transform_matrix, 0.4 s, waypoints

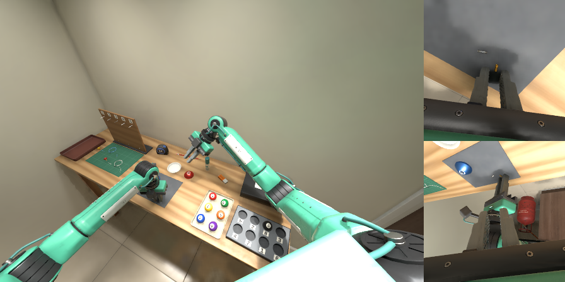R 633 -95 1003, -2 69 -72, -90 -32 -29, 16. L 600 81 814, 0 0 -100, -36 -93 0, 16. Camera 136 -30 1507, 73 -26 -63, -34 -94 0
right matrix: 0.431 -0.902 -0.015 0.633 -0.648 -0.322 0.690 -0.095 -0.628 -0.288 -0.723 1.003; gripper: 0.016
left matrix: 0.935 -0.355 0.000 0.600 -0.355 -0.935 -0.001 0.081 0.000 0.001 -1.000 0.814; gripper: 0.016

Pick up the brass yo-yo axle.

right matrix: 0.431 -0.902 -0.016 0.634 -0.648 -0.322 0.690 -0.095 -0.628 -0.287 -0.724 1.003
left matrix: 0.935 -0.355 -0.001 0.601 -0.355 -0.935 -0.002 0.081 -0.001 0.002 -1.000 0.814
